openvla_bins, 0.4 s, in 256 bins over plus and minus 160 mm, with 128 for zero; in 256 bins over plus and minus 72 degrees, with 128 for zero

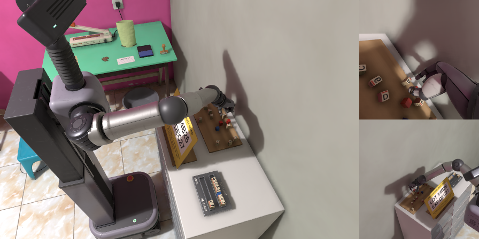R 216 -34 1122, 2 64 76, 91 -33 26, 12, tips 13 22 104, 13 57 105, 5 36 62, -8 34 55. Base. Camera 899, -2 -65 -76

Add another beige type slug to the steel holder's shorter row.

130 127 135 128 128 128 39 128 128 128 128 128 128 128 128 128 128 128 128 128 128 128
